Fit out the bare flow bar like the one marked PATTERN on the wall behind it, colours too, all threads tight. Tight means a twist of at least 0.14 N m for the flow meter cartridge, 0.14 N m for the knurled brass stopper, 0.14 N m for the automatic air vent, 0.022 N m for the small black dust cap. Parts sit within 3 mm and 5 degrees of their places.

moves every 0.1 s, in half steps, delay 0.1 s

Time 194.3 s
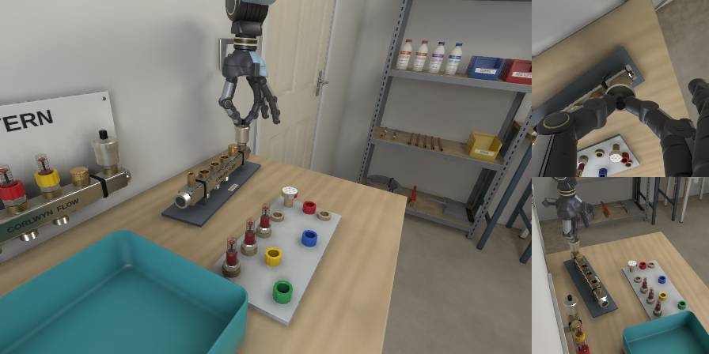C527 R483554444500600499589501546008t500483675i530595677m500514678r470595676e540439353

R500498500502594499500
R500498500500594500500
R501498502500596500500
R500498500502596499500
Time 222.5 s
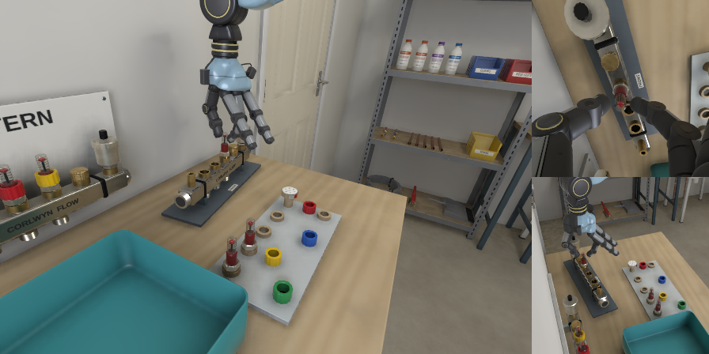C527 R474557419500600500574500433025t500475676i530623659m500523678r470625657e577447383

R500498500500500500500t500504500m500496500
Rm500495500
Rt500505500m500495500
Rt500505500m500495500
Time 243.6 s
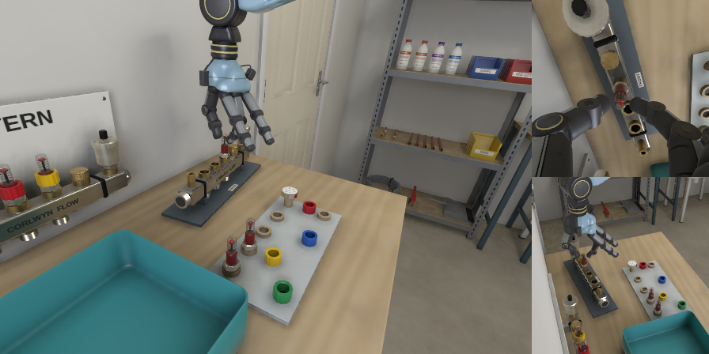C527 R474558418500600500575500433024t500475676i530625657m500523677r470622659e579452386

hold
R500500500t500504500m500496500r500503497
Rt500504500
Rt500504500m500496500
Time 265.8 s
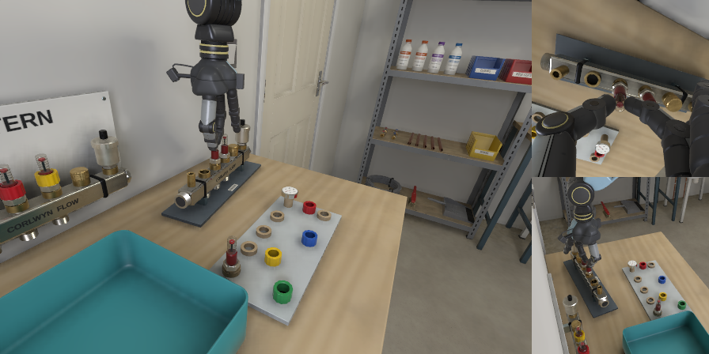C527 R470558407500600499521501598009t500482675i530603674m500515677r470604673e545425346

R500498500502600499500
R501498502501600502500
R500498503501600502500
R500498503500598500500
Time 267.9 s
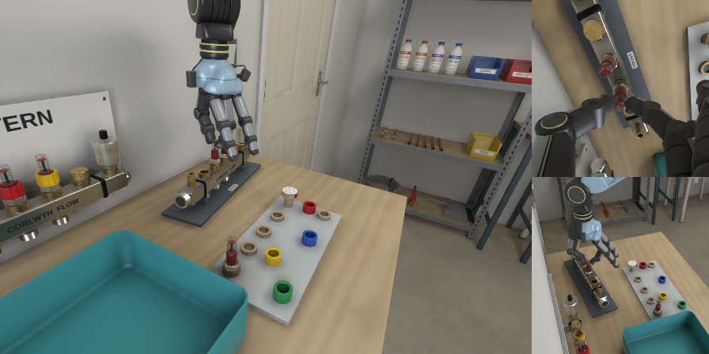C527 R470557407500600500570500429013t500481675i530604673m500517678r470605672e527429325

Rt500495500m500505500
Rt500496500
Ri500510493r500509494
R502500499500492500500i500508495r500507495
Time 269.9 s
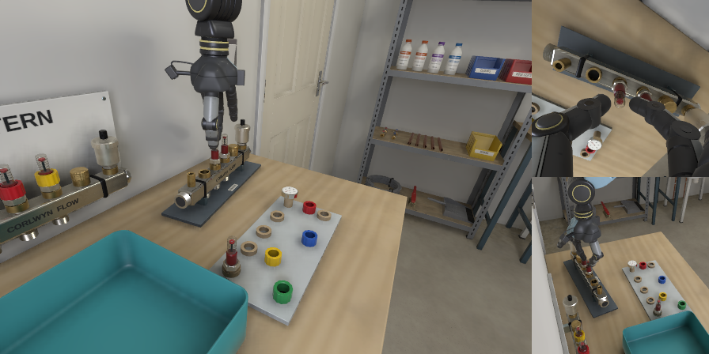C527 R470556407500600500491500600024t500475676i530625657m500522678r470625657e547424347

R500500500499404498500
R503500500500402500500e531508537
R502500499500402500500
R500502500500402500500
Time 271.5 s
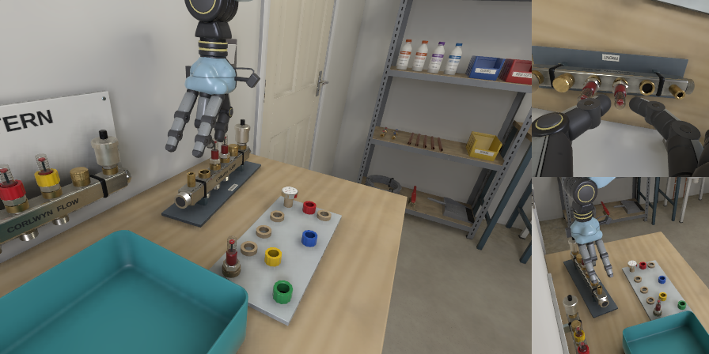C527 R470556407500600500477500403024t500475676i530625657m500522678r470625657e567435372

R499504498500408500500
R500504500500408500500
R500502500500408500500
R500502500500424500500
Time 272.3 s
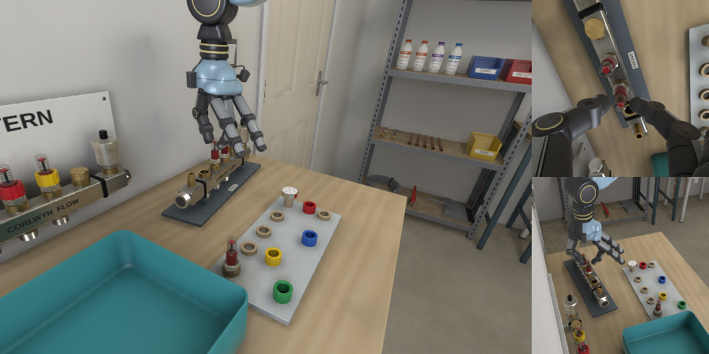C527 R470557407500600500572500430024t500475676i530625657m500522678r470625657e573443380

R500500500500500500500t500504500m500496500
Rm500496500
Rt500504500m500495500
Rt500504500m500495500
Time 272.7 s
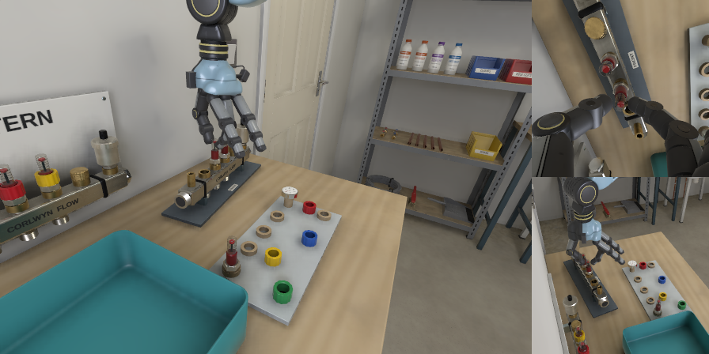C527 R470557407500600500572500430018t500478676i530625657m500519678r470625657e573443380

Rt500504500m500495500
Rt500504500m500501500
Rt500501500m500497499
Rt500504498i500497503m500490496r500497503
Rt500508496i500493506m500483493r500493506
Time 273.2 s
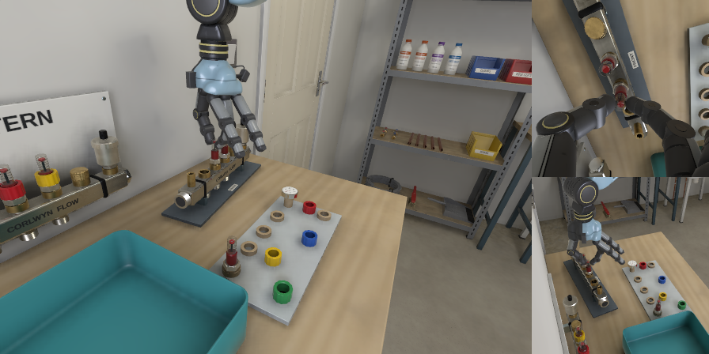C527 R470557407500600500572500430013t500482676i530625657m500518678r470625657e573443380

Rt500510496m500481492r500493506
Ri500492506r500492506
R500498500i500492506r500492506
Rt500510496i500492506r500492506
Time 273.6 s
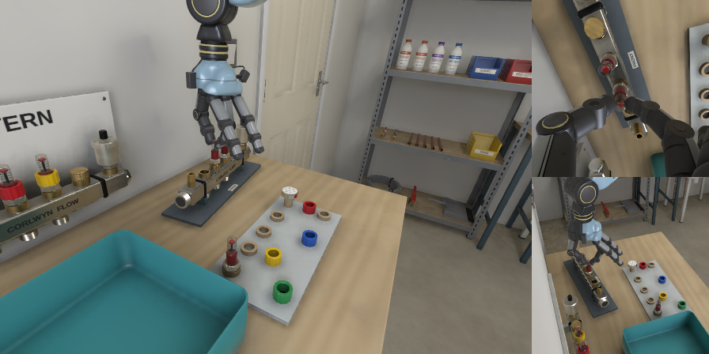C527 R470557407500600500572500430010t500482675i530618663m500515678r470618663e573443380

Ri500492505r500492505
Ri500492505r500492505
Ri500492505r500492505
Ri500492505r500492505
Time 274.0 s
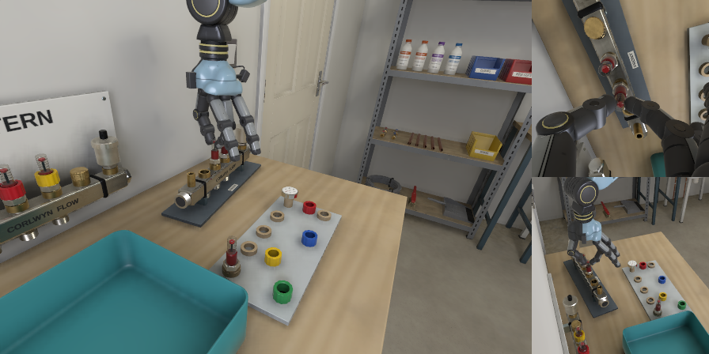C527 R470557407500600500572500430010t500482675i530608669m500515678r470608669e573443380

R500496500i500492504r500492505
hold
hold
R500498500500536500500i500496502m500483493r500499500e496496495
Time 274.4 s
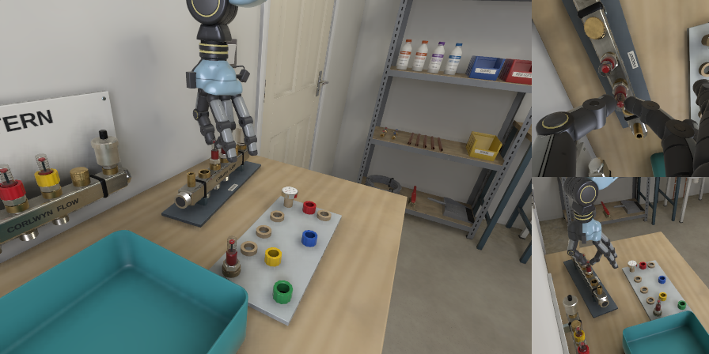C527 R470557407500600500572500430010t500482675i530599675m500515678r470599675e573443380

R500498500500574500500
R500498500500592500500
R500498500500592500500r500498500
R500498500500594500500
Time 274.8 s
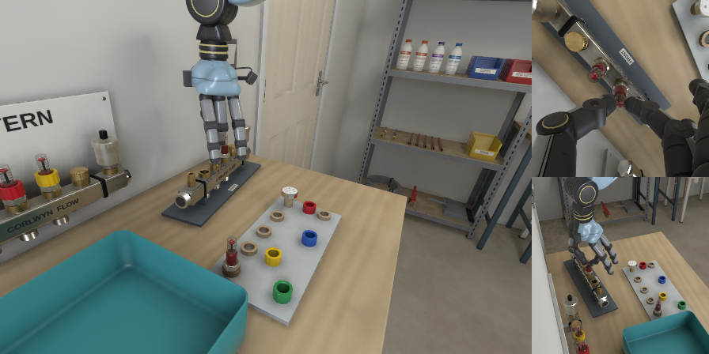C527 R470557407500600500537500407010t500482675i530595676m500515678r470598675e571440377

R500498500500594500500r500497501
R500498500500594500500e482480478
R500498500500594500500
R500498500500594500500
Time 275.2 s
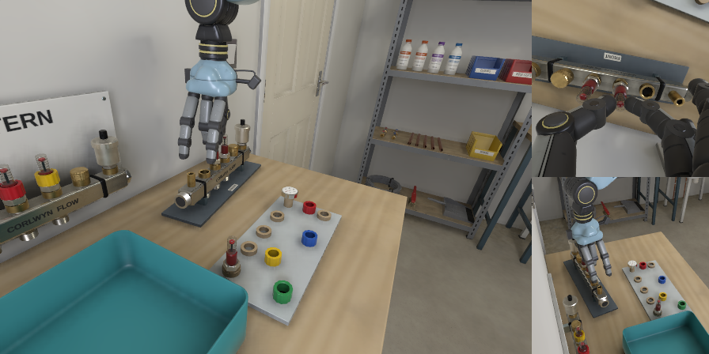C527 R470557407500600500470500404010t500482675i530595677m500515678r470595676e567436372

R500498500500594500500
R502498499500594500500
R500498500500596500500
R500498500500598500500e479482471
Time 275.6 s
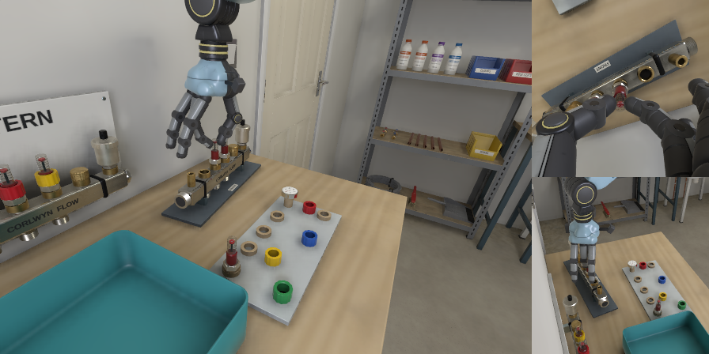C527 R470557407500600499417499445009t500482675i530595677m500515678r470595676e562431366

R502498499502598499500
R502498499502598499500
R502498499500598500500
R503498500501598502500e480488472
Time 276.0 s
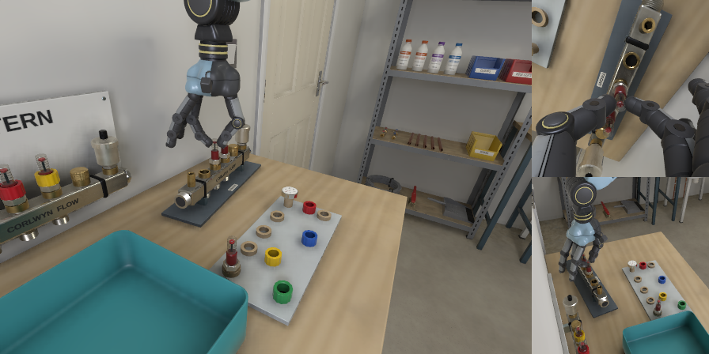C527 R470557407500600500401500513009t500482675i530595677m500515678r470595676e557428360

R503498500501598502500
R503498500500598500500
R501498502500598500500
R500496500500598500500
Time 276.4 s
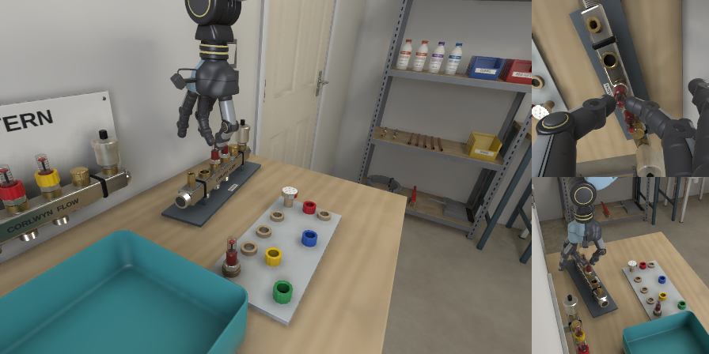C527 R470558407499600500433500575010t500483675i530595677m500515678r470595676e552426354

R503496500500598500500
R501496502500598500500
R501496502500598500500
R503496500500600500500e476498471
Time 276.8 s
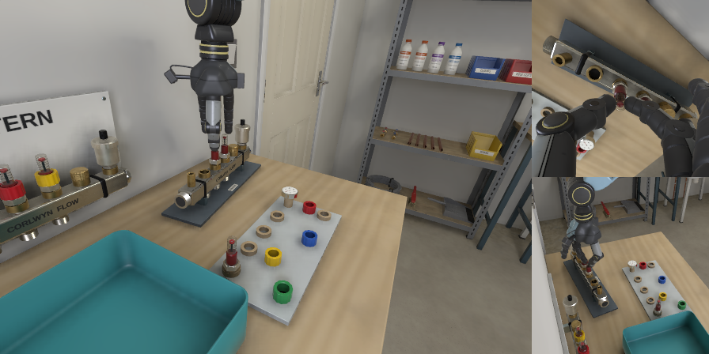C527 R470558407500600500498500600010t500482675i530595677m500515678r470594676e546425347

R502496499500600500500
R500496500502598499500
R500496500502598499500
R500496500500598500500
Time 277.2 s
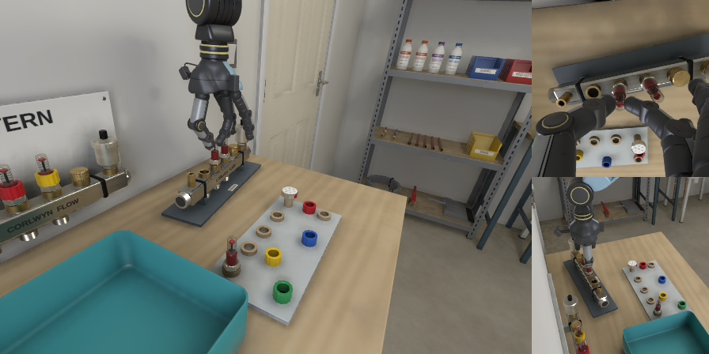C527 R470558407500600499565501576010t500482675i530595677m500515678r470594676e540425340

R500496500501598502500
R501496502500598500500e479502471
R500496500500598500500
R500496500500598500500
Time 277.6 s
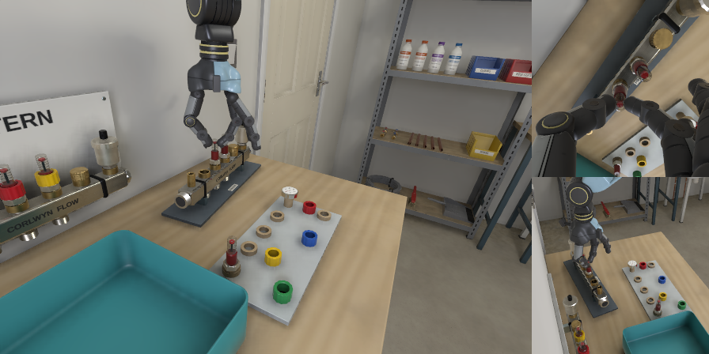C527 R470558407500600500599501515010t500482675i530595677m500515678r470594676e534426334

R500494500502598499500
R500494500502598499500
R500494500500586500500t500507498m500489496
R501494502501552502500t500501500m500497499
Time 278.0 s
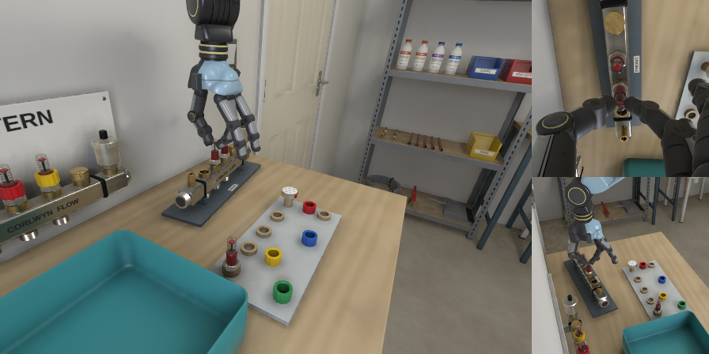C527 R469558406500600500584500447010t500482675i530595677m500515678r470594676e528428327

Rt500499500m500500499
Rm500500499
R500500500t500499499m500500499
Rt500498500
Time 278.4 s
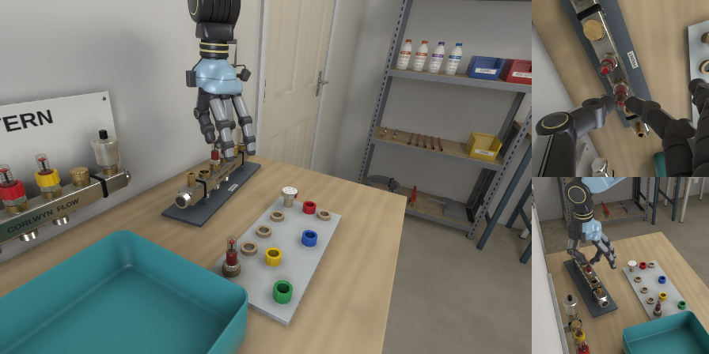C527 R470557407499600500570501428013t500481676i530595677m500517678r470594676e527429325

Rt500496500m500503500
Rt500495500i500512493m500506500r500513494
Ri500518490r500517491
Ri500524485m500503500r500517490
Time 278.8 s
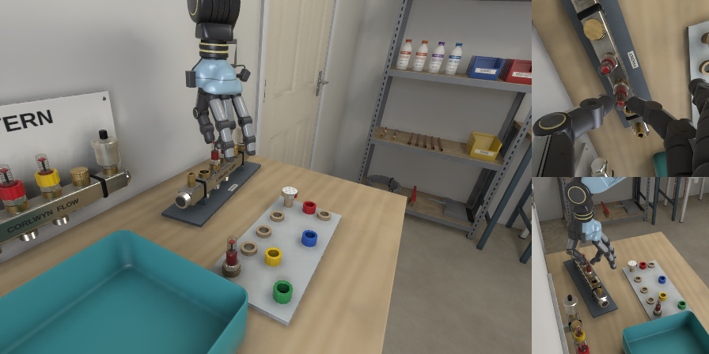C527 R469557407499600500570501429019t500478676i530596676m500520678r470597675e527429325

Ri500519487r500516489
Ri500512491r500514489
Ri500507494r500511492
Rr500506495
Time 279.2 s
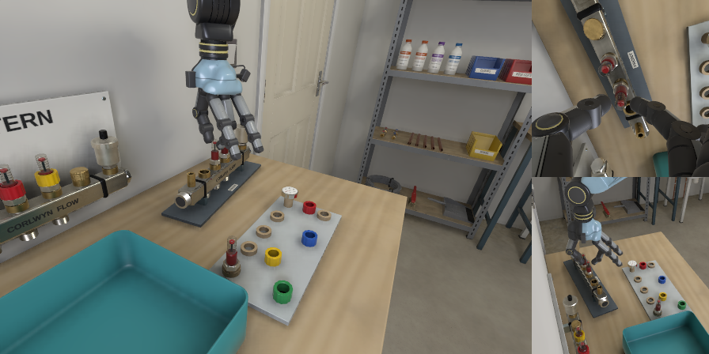C527 R469557407499600500570501429024t500476675i530621660m500523678r470618662e527429325

hold
R500498500500488500500r500501499
R502498499499452498500
R503496500499420498500
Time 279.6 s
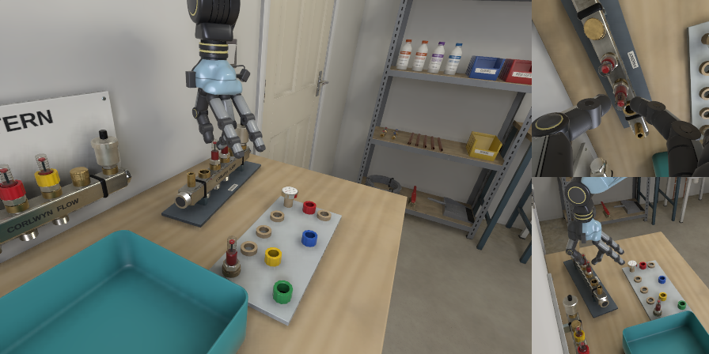C527 R469557407500600500572500431024t500476675i530624657m500523678r470624657e527429325

R501498502500404500500e531484534
R500496500500402500500
R500496500500402500500
R500496500500402500500
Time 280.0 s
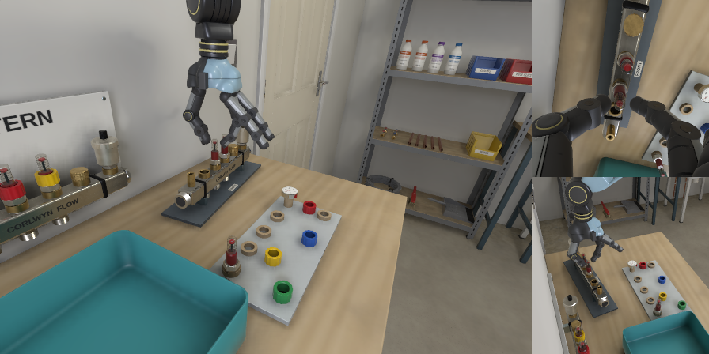C527 R470557407500600500599500488024t500476675i530624657m500523678r470624657e532426331

R500498500500402500500
R500498500500402500500
R502500499499402498500
R502500499499402498500
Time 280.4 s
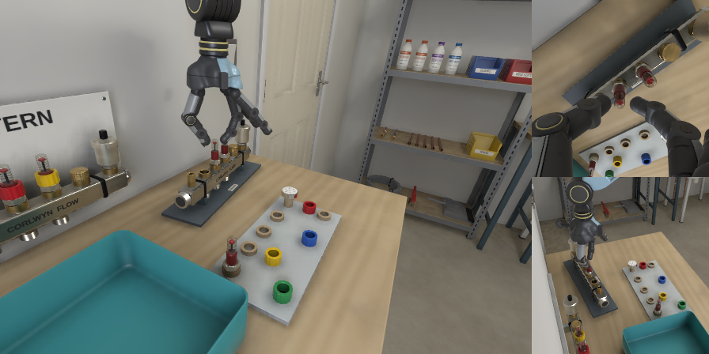C527 R470556407500600500583500556024t500476675i530624657m500523678r470624657e538424337

R500500500498402501500
R500498500498402501500e533500537
R501500502500402500500
R500500500500402500500
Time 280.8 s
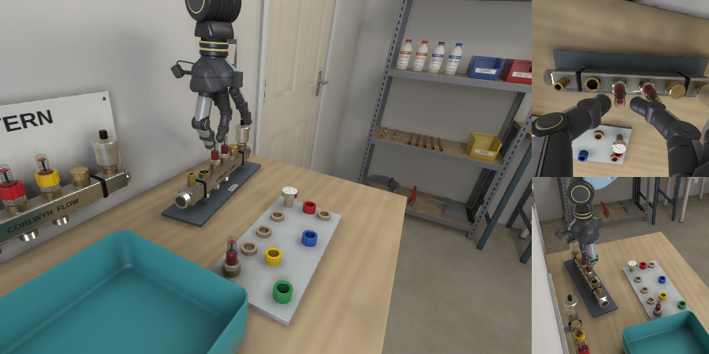C527 R470556407500600500526500597024t500476675i530624657m500523678r470624657e544424344

R499500498500402500500
R500500500500402500500
R502500499499402498500
R502500499499402498500e531510537
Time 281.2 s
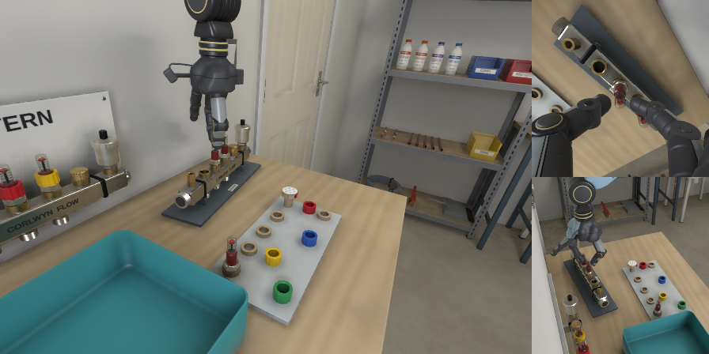C527 R470556407500600500456499590024t500476675i530624657m500523678r470624657e549425350

R500500500500402500500
R501502502500402500500
R500502500500402500500
R499500498499402498500
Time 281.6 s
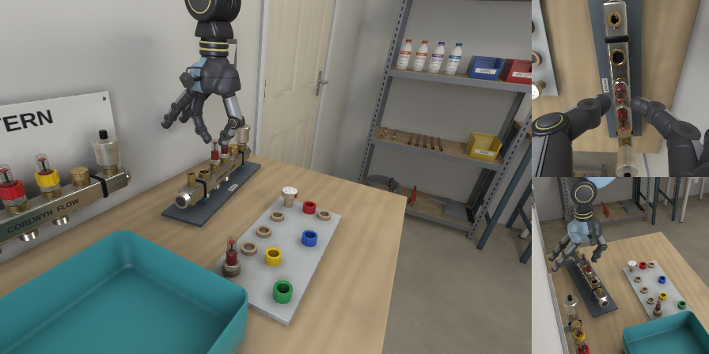C527 R470556407500600501408500538024t500476675i530624657m500523678r470624657e555426357

R500498500499404498500
R500500500500404500500
R500502500500404500500
R500500500500404500500e526520535
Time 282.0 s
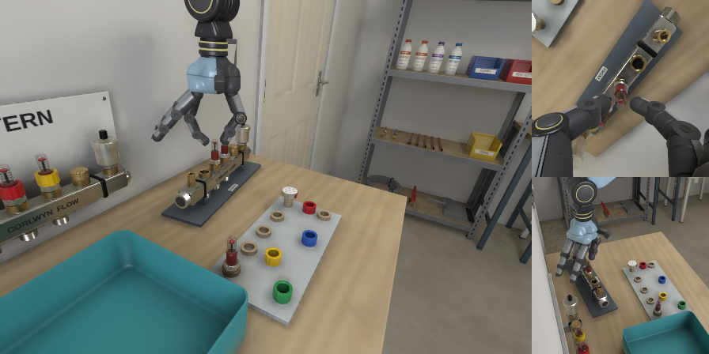C527 R470556407500600500405500469024t500476675i530624657m500523678r470624657e560429363

R498500501499406498500
R500500500499406498500
R500502500500406500500
R502502499500406500500
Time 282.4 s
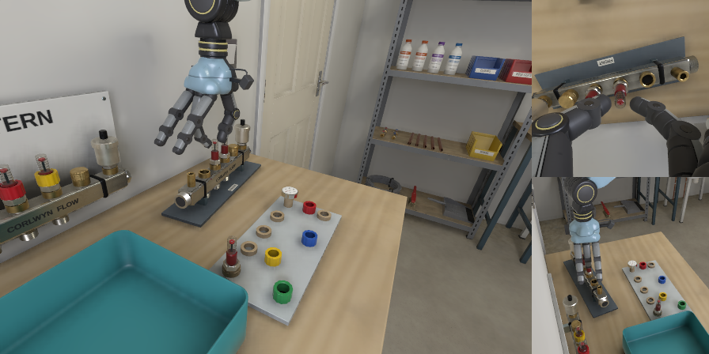C527 R470556407500600500447500415024t500476675i530624657m500523678r470624657e565433369

R500504500500408500500
R500502500500408500500e521528529
R500502500500406500500
R501504502500408500500
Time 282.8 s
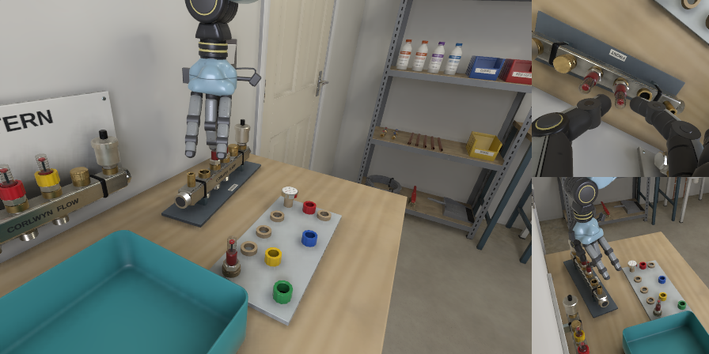C527 R470557407500600500512500401024t500476675i530624657m500523678r470624657e570438375

R500504500500410500500
R499504498500426500500
R500500500500460500500
hold
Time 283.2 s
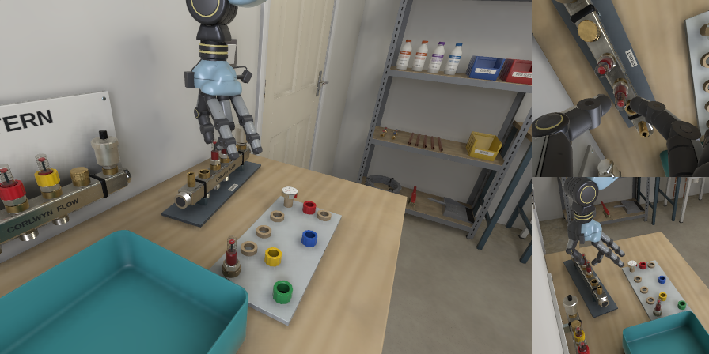C527 R470557407500600500568500427024t500476675i530624657m500523678r470624657e573443379

hold
Rt500502501m500497500
Rt500504501m500495500
Rm500495500
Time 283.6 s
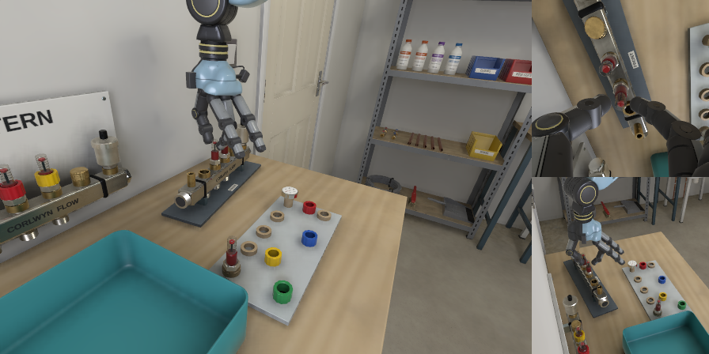C527 R470557407500600500572500430023t500476675i530624657m500522678r470624657e573443380

Rt500505500m500495500
Rt500506500m500495500
Rt500506500m500495500
Rt500503500m500500499
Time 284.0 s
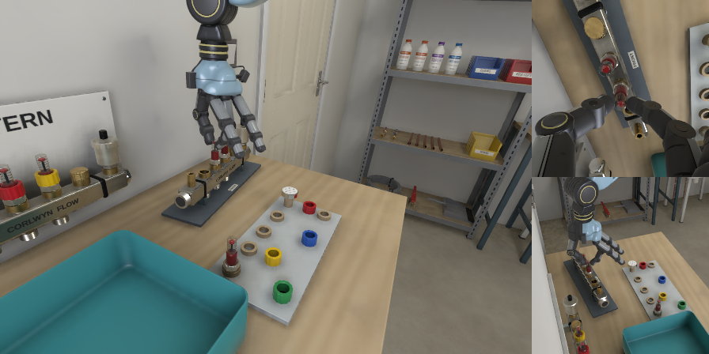C527 R470557407500600500572500430013t500481676i530624657m500517678r470624657e573443380

Rt500504498i500499501m500493497r500499501
Rt500508496i500493506m500486494r500493506
Rt500511495m500480492
R502500499500516500500i500492506m500482492r500492506
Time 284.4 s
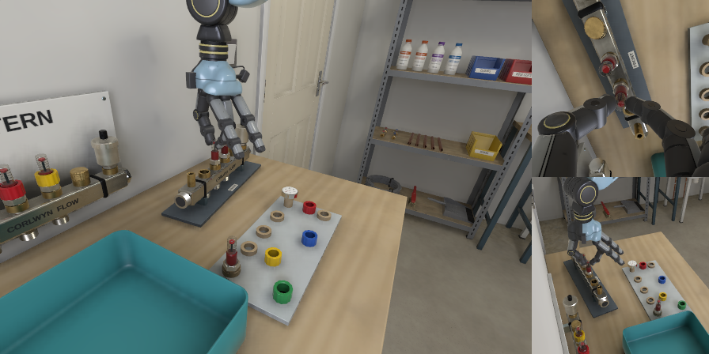C527 R470557407500600500572500430010t500483676i530621660m500516678r470621660e573443380

R500500500500552500500t500511495i500492506m500482492r500492506e492490491
R500500500500580500500i500492506m500482493r500492506
R500500500500590500500i500492505r500492505
R500498500500592500500i500492505r500492505
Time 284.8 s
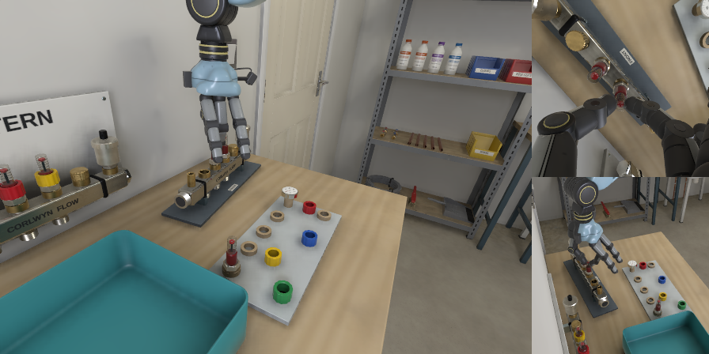C527 R470557407500600500538500408009t500483676i530612667m500516678r470612667e572441378

R500500500500594500500i500492505r500492505
R500500500500594500500i500492505r500492505e482480478
R500500500500594500500i500492505r500492505
R500500500500596500500
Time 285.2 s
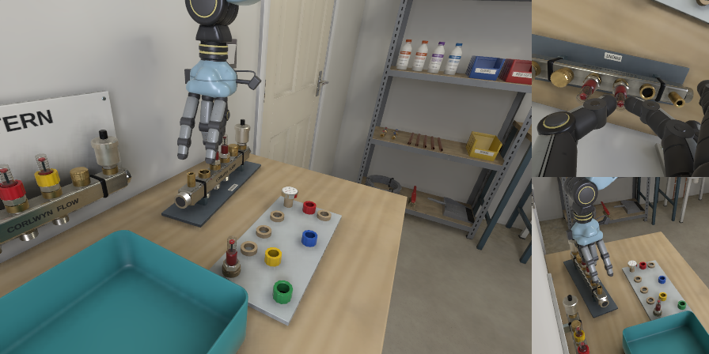C527 R470558407500600500472500404009t500483676i530602673m500515678r470602673e567436373

R499500498500596500500
R502500499500596500500
R500500500500596500500
R500500500500596500500
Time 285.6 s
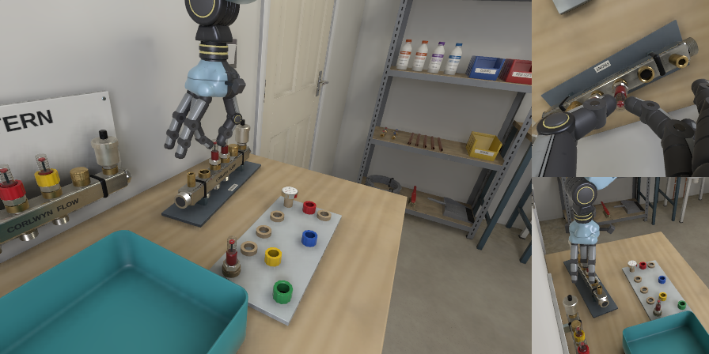C527 R470558407500600499417500445009t500483676i530598675m500515678r470598675e563432367

R502500499500594500500e478484474
R502500499500594500500
R500498500502596499500
R500498500502600499500
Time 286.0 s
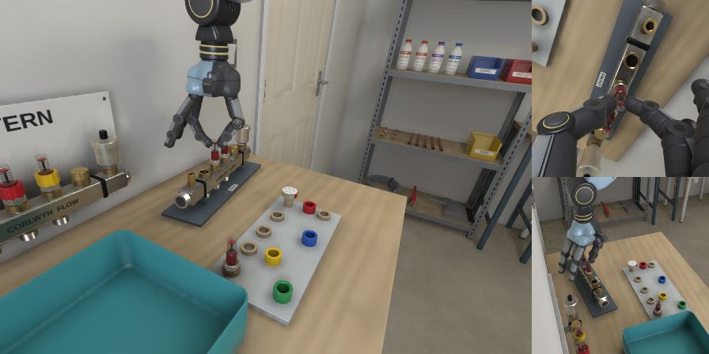C527 R470558407500600499401500510009t500483675i530598676m500515678r470598675e558429361

R500500500500600500500
R503498500501600502500e480490472
R503498500500600500500
R501498502500600500500
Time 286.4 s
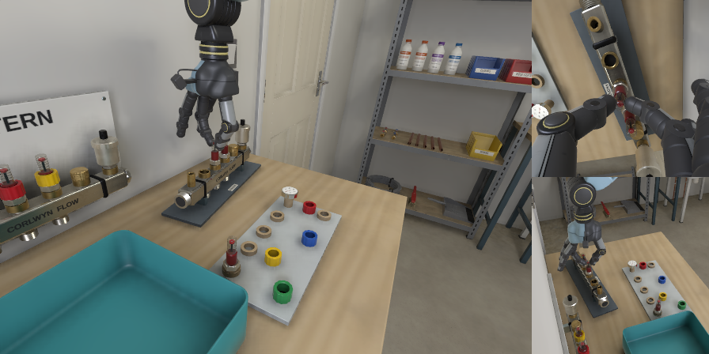C527 R470558407500600500433500574009t500483675i530598676m500515678r470598675e552426354

R501498502500600500500
R503498500500598500500
R500498500500598500500
R501498502500600500500
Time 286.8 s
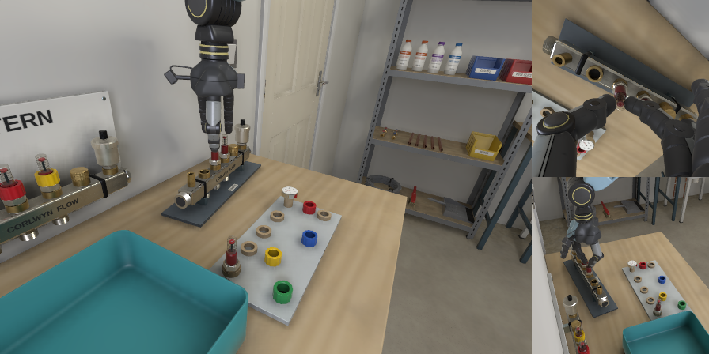C527 R470558407500600499498501600009t500483676i530598676m500515678r470598675e547425348

R500498500502600499500
R501498502502600499500
R500498500500600500500e476500471
R501498502501600502500
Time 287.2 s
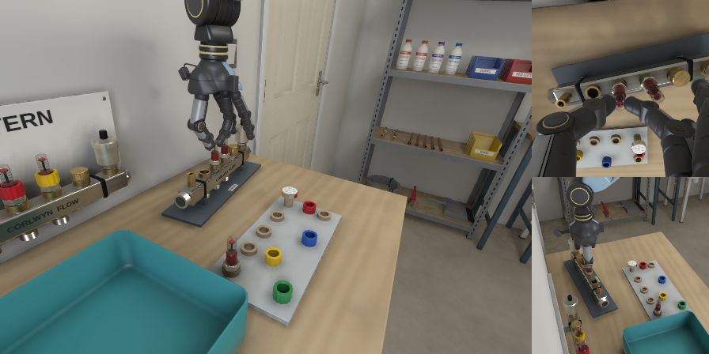C527 R470558407500600500565500576009t500482676i530598676m500515678r470598675e540425341

R501498502501600502500
R500496500500598500500
R500496500500570500500
R500496500500532500500
